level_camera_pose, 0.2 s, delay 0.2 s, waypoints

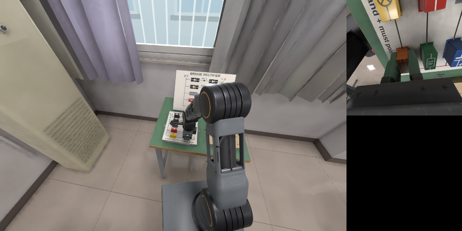R 87 664 437, 0 100 0, 17 0 98, 18. Base. Camera 1529, 0 73 68, 100 0 0
R522666359500600500517500598018 B500500500

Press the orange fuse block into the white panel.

R522669359500600500517500599009
